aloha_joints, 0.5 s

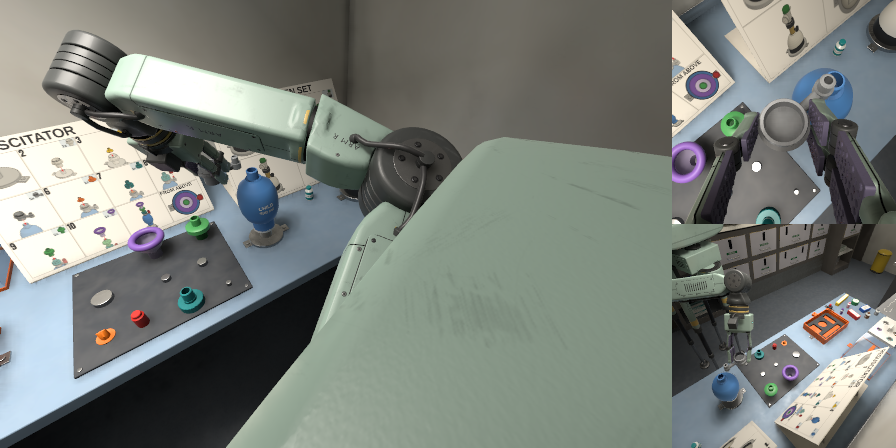R joints 85 111 -70 106 -100 99 83, 682 -319 228, 28 -51 -81, -88 -47 -1, 45. Torso joints 585. Base. Camera 204 -69 515, 43 -61 -67, -82 -57 0
[1.481, 1.945, -1.228, 1.850, -1.743, 1.722, 1.449, 0.37, 0.585, 0.000, 0.000, 0.000]

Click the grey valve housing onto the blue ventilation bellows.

[1.588, 1.910, -1.207, 1.775, -1.781, 1.681, 1.275, 0.29, 0.585, 0.000, 0.000, 0.000]
